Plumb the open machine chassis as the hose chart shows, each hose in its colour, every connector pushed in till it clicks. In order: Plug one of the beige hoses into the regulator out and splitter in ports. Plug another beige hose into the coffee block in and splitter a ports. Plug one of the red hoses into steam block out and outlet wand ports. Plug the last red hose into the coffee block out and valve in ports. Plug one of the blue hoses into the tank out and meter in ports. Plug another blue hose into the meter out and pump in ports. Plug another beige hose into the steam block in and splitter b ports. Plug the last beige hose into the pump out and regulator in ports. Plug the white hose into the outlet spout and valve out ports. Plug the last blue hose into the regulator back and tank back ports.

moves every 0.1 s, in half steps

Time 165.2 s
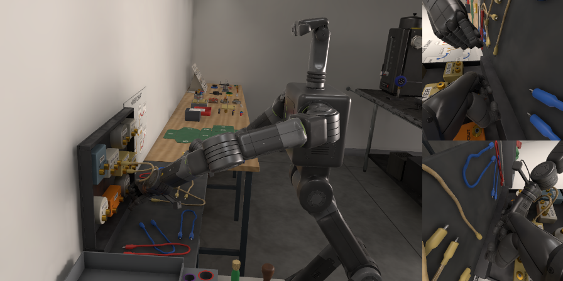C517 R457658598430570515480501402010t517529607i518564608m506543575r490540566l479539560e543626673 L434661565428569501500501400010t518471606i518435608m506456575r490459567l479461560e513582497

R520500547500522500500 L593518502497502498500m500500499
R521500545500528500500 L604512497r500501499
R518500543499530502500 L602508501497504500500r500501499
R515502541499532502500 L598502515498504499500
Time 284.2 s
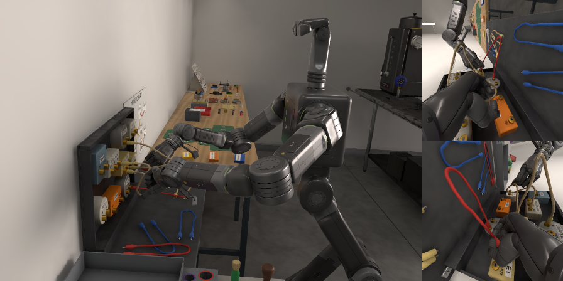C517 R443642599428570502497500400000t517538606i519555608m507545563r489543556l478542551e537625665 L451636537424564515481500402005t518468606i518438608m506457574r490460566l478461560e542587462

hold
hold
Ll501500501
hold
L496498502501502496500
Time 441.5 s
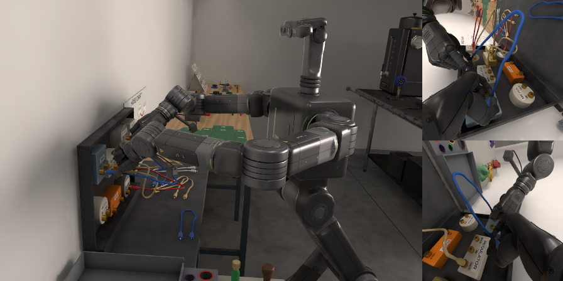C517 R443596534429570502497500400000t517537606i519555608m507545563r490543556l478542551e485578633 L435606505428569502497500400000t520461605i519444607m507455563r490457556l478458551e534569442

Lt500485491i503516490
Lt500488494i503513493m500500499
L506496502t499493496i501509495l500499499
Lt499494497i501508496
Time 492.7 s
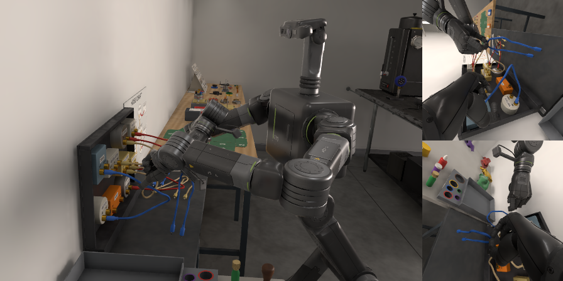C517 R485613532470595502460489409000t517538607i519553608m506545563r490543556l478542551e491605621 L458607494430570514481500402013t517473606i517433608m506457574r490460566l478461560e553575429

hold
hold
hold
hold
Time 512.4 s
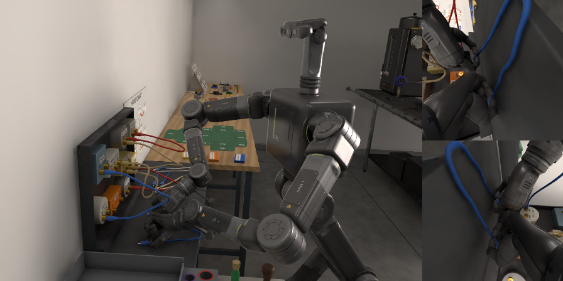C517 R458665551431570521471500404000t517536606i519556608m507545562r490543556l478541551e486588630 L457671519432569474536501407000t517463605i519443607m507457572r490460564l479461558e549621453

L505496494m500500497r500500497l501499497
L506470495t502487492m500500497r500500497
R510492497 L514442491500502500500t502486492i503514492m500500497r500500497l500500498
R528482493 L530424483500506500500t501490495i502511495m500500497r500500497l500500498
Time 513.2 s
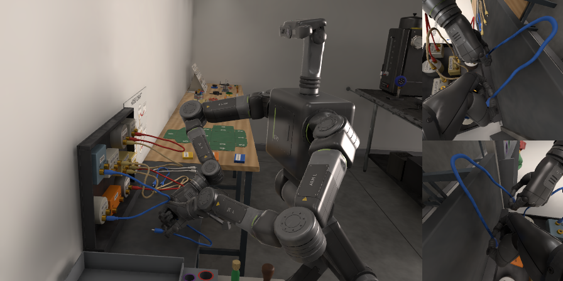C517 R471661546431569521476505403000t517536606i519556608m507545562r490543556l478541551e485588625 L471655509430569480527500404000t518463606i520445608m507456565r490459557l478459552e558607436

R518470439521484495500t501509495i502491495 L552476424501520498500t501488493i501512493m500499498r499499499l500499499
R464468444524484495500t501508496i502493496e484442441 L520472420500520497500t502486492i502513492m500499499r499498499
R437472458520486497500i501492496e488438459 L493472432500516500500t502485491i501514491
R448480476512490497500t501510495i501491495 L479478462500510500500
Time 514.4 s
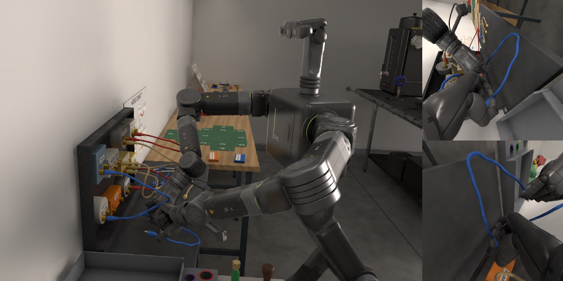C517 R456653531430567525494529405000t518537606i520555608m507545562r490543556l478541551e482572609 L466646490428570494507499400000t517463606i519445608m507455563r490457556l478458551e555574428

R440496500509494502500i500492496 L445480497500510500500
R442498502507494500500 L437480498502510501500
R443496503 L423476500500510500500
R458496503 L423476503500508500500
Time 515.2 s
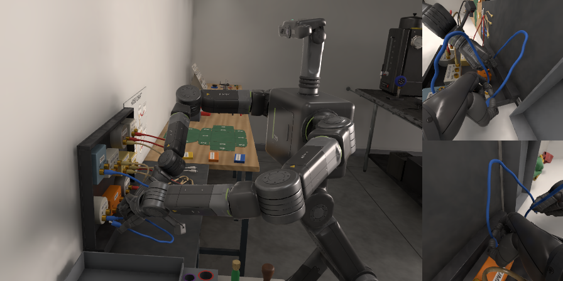C517 R440652531429565525498534406000t518537607i519555608m507545562r490543556l478541551e482569607 L442640490429570501498500400000t517463606i519445608m507455563r490457556l478458551e543584437

hold
L502498501
hold
hold
R502500504
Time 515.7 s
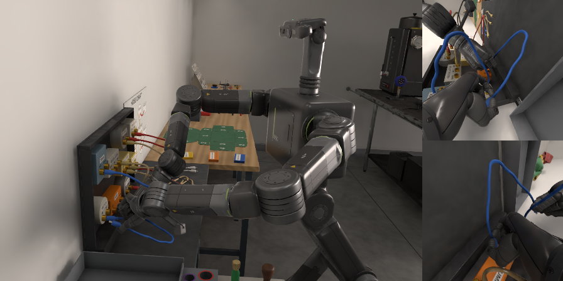C517 R440652531429565525498534406000t518537607i519555608m507545562r490543556l478541551e482569607 L442640489428570501498500400000t517463606i519445608m507455563r490457556l478458551e543584437

hold
R502500504
hold
R502498501501500498500
hold
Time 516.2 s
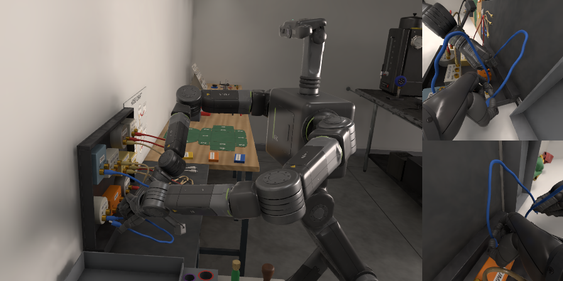C517 R440653531429566525498534406000t518537607i519555608m507545562r490543556l478541551e482569607 L442640489428570501498500400000t517463606i519445608m507455563r490457556l478458551e543584437

hold
R498496503
R493494502
R490494503
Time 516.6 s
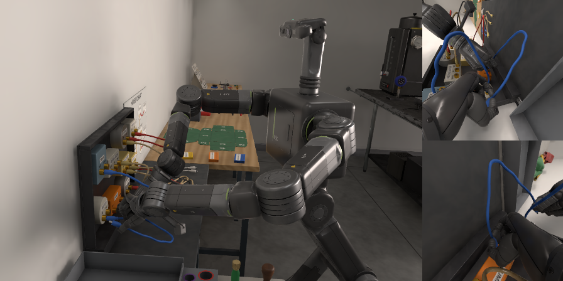C517 R439652531429566526498534406000t518537607i519555608m507545562r490543556l478541551e482569606 L442640489428570501498500400000t517463606i519445608m507455563r490457556l478458551e543584437

R490496503
R490496503
R493496502
R496496502
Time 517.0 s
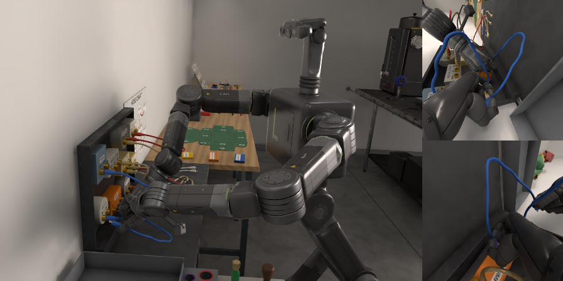C517 R437652531429566526498534406000t518537607i519555608m507545562r490543556l478541551e482569606 L442640489428570501498500400000t517463606i519445608m507455563r490457556l478458551e543584437

R496496502
R495496504
R494494505t501510495i502491495
R495492506t500511494i502490494
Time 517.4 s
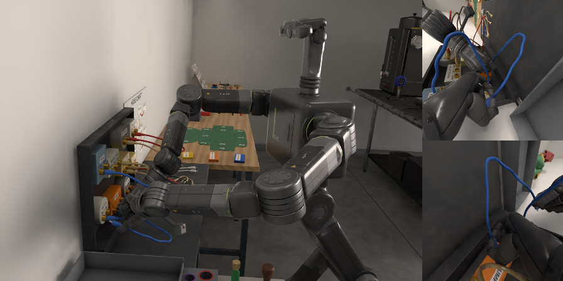C517 R437652531429566525498534406000t518537606i519555608m507545562r490543556l478541551e482569606 L442640489428570501498500400000t517463606i519445608m507455563r490457556l478458551e543584437

R495490506t501513493i503488493
Rt501514492i503487492
Rt501516491i503486491
Rt501516490i503485490
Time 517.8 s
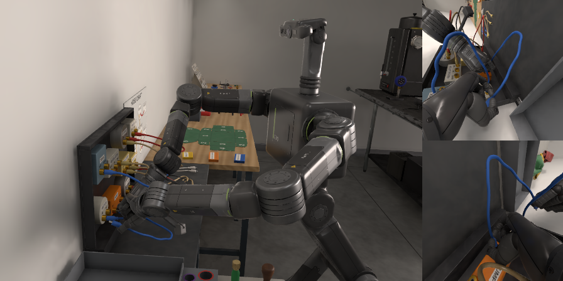C517 R437651531429566525498534406000t518537606i519555608m507545562r490543556l478541551e482568607 L442640489428570501498500400000t517463606i519445608m507455563r490457556l478458551e543584437

hold
hold
R494496505499500502500
R491496506500500503500
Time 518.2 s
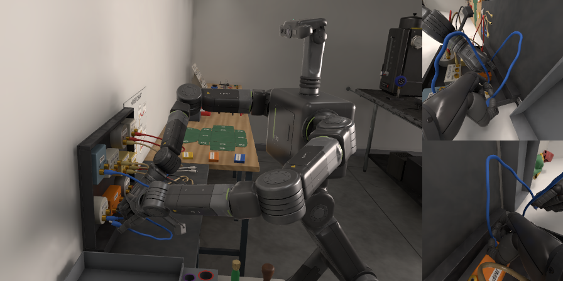C517 R437651531429566525498534406000t519537606i520555608m507545562r490543556l478541551e482568607 L442640489428570501498500400000t517463606i519445608m507455563r490457556l478458551e543584437

R487496508
R484494508
hold
hold
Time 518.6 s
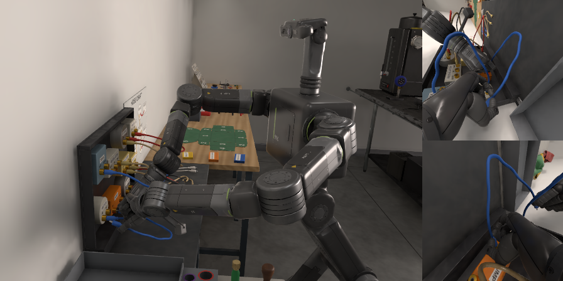C517 R436651531429566525498534406000t519537606i520555608m507545562r490543556l478541551e482568607 L442640489428570501498500400000t517463606i519445608m507455563r490457556l478458551e543585437

R480494510498502503500t501518489i503483488
R473492513t501520488i503481487e500492500
R464492518500502503500t502521487e500492500
R456492522i504481487e500492503
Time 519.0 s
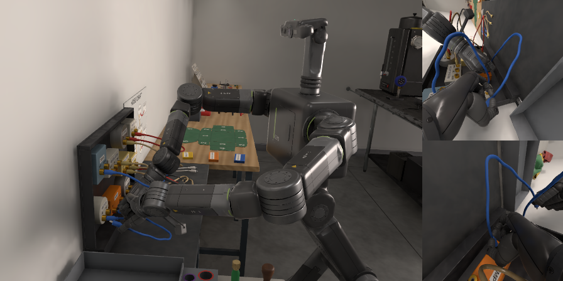C517 R436651532429566524499534406000t519537606i519556607m507545562r490543556l478541551e482568607 L442639489428570501498500400000t517463606i519445608m507455563r490457556l478458551e543584437

R455492524e499498504
R459490519
R472490511
R486488505
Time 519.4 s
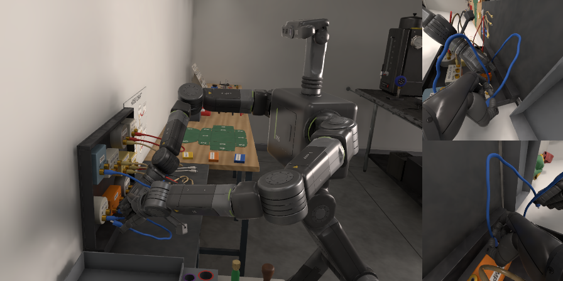C517 R435651532428565524499534406000t520537605i519556606m507545562r490543556l478541551e482568607 L443639489428570501498500400000t517463606i519445608m507455563r490457556l478458551e543584437

R488490503
hold
hold
hold
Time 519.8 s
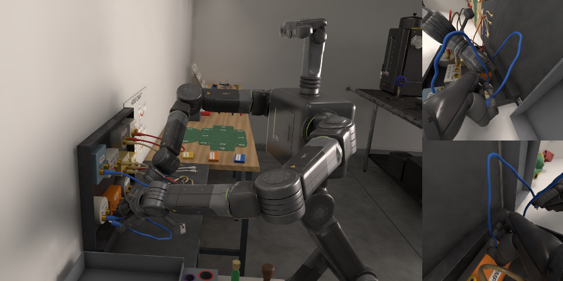C517 R435651531429565525498534406000t520538606i519556607m507545562r490543556l478541551e482568606 L442640490428570501498500400000t517463606i519445608m507455563r490457556l478458551e542585437

R491490506500504503500
R495488504i504480487
R485490506
R475492514499502502500t501520486
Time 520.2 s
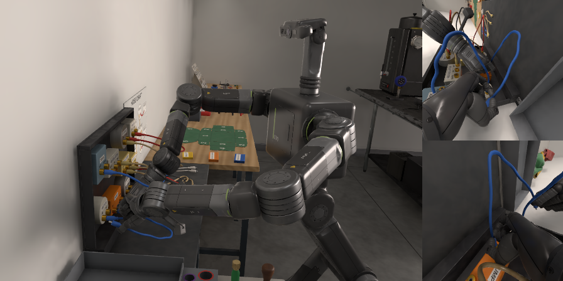C517 R436651531429565526497534406000t520538606i519556607m507545562r490543556l478541551e482568606 L442640489428570501498500400000t517463606i519445608m507455563r490457556l478458551e543585437

R463492520
R454492525
R454492525
R461492523
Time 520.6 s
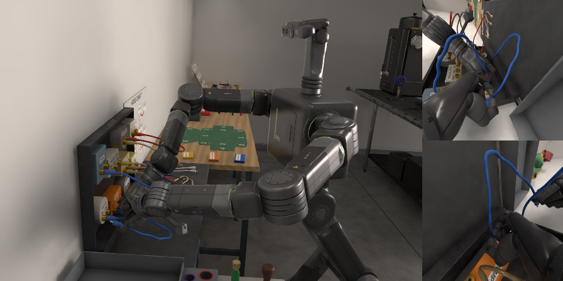C517 R434651531429566525499534406000t521538605i519556606m507545562r490543556l478541551e482568606 L443639489428570501498500400000t517463606i519445608m507455563r490457556l478458551e543585437

R479494515
R494496508
R495496506
R495496506
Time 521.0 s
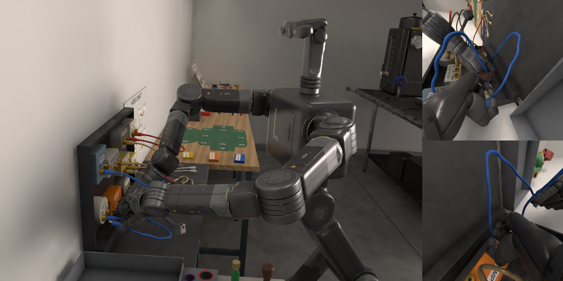C517 R434651531428565526497534406000t521538606i519556607m507545562r490543556l478541551e482568606 L442640490428570501498500400000t517463606i519445608m507455563r490457556l478458551e542584437

hold
hold
hold
Le506524502
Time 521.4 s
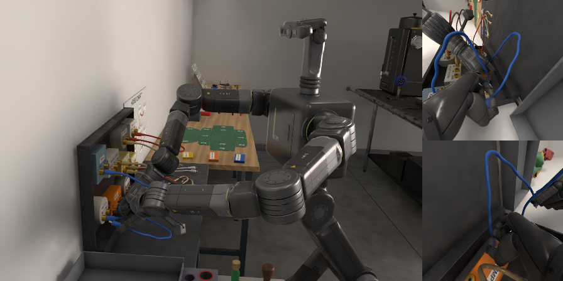C517 R434650531428565526497534406000t521538606i519556607m507545562r490543556l478541551e482568606 L442640489428570501498500400000t517463606i519445608m507455563r490457556l478458551e543584437

Le509538504
Le508542506
Le507538508
Le508540509
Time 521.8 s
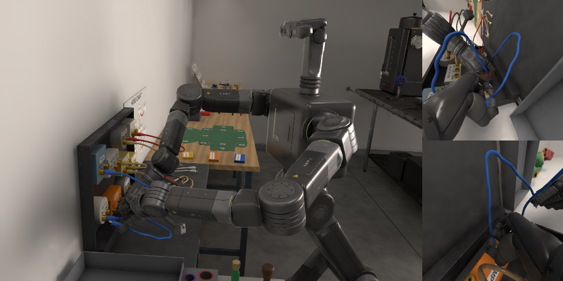C517 R434650531428565526497534406000t521538606i519556607m507545562r490543556l478541551e482568606 L442640489428570501498500400000t517463606i519445608m507455563r490457556l478458551e545592438

hold
hold
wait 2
Rt500518488i503482489m500500502r499500501l500500501
Rt498508494i501492495m500499505r500499504l500500503
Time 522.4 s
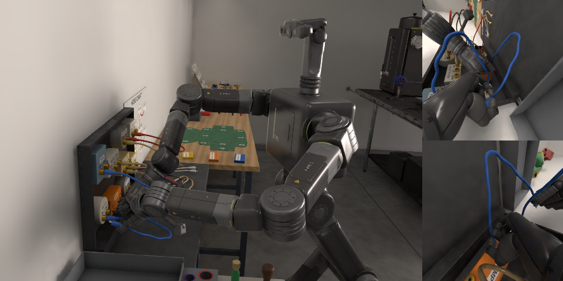C517 R434650531428565526497534406000t521538606i519556607m507545563r490543556l478542551e482568606 L442640489428570501498500400000t517463606i519445608m507455563r490457556l478458551e545595438

Rt497497500i499502500m500499509r500498508l501498507
Rt497494501i499506501m499501507r500499505
Rt497494501i499506501m500498505
Rt498495501i499505501m500499504r500500502l500500502
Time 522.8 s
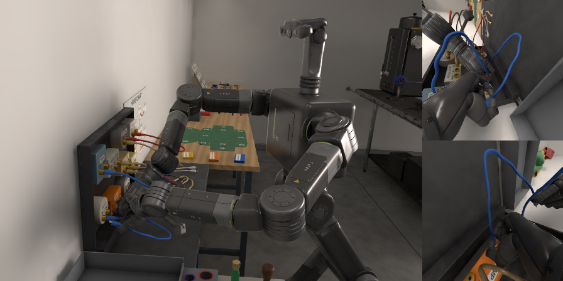C517 R434650531428564526496534406005t517533607i518561608m506544572r490541563l479539558e482568606 L442640489428570501498500400000t517463606i519445608m507455563r490457556l478458551e545595438

Rt500499500i500501500m500500502
Rm500501501r500500502
R510488497 L516498499
R518472489i500499500r500499501 L534500495
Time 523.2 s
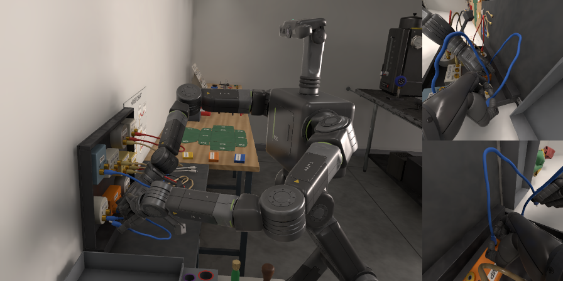C517 R434650531428564527496534406006t517532607i518563608m506544574r490541565l478540559e482568606 L443640489428570501498500400000t517463606i519445608m507455563r490457556l478458551e546595438

R544466485497498500500r500499501e501478496 L559504491494502501500
R571474488492496501500e500486510 L581506488487502500500
R588486495488494503500 L597506490480500500500
R597494500484492501500 L604508497473500500500t501491495i501509495
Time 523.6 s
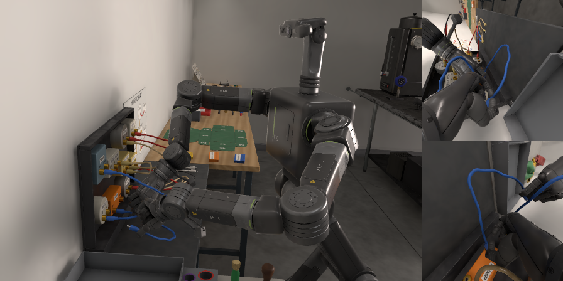C517 R446645528427565522498530405006t517532606i518562608m507544574r490540566l479540559e482565608 L458642486428569496498492400000t517463606i519445608m507455563r490457556l478458551e557591430

R598496505482490501500 L602510513468502499500t502489495i502510494e550482473
R599496511480490503500 L595516533466502499500t502488493i503511493
R594500527480490503500e504534552 L574520558466500499500t502486493i502513492
R584500545480488503500e509532569 L542514578464500501500t502485492i502514491
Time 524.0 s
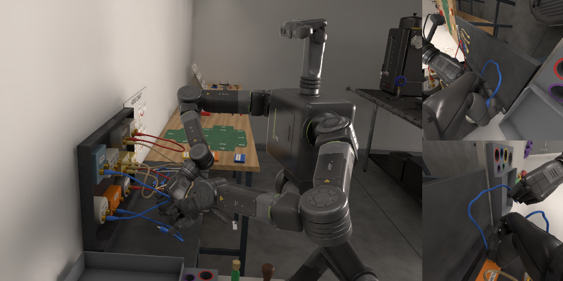C517 R466644530425565507505517401006t517532606i518562608m507544574r490540566l479540559e482572618 L477645492428567481497469405000t517462606i519445608m507455563r490457556l478458551e564590427

R568504566480490503500e516532586 L511514593463500503500t502485491i503515490
R552504581482490501500 L487512598463500503500t502485491
R540496587484492501500 L460506587464500501500
R533482587487494500500 L434500568464500501500t502487493i502513492
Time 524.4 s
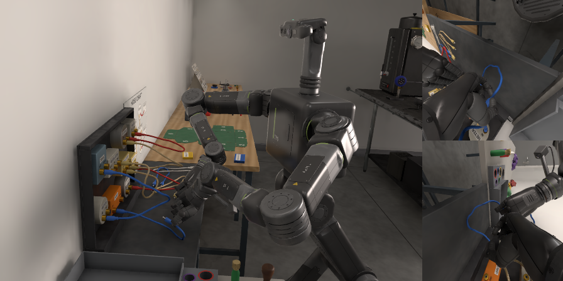C517 R478645545424565493512504401006t517532606i518562608m507544574r490540566l479540559e487578639 L475647510427559465497446416000t518462606i519445608m507455563r490457556l478458551e544598441

R524468565492496501500 L416494540466500502500t502488494i502511493
R515458536 L405490514469500502500t502487493i502513492
R508464513 L402486495473500500500t502485491i503514491
L402486487477500501500i503515490
